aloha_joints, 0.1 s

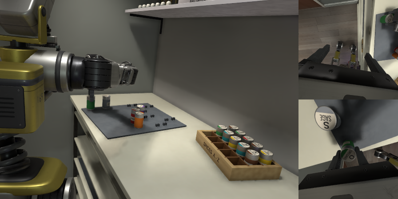R joints 80 26 -77 68 -102 95 117, 554 -160 75, 0 0 -100, -97 -24 0, 42. L joints 117 20 -91 92 -64 97 -106, 402 37 271, 0 0 -100, 0 -100 0, 110. Torso joints 392. Base. Camera -685 -275 444, 95 -16 -27, -14 -99 10
[2.044, 0.350, -1.586, 1.612, -1.118, 1.695, -1.854, 1.00, 1.400, 0.449, -1.338, 1.190, -1.773, 1.657, 2.046, 0.38, 0.392, 0.000, 0.000, 0.000]

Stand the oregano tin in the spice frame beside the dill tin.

[2.045, 0.351, -1.586, 1.614, -1.118, 1.695, -1.853, 1.00, 1.451, 0.466, -1.316, 1.215, -1.742, 1.718, 2.037, 0.33, 0.392, 0.000, 0.000, 0.000]
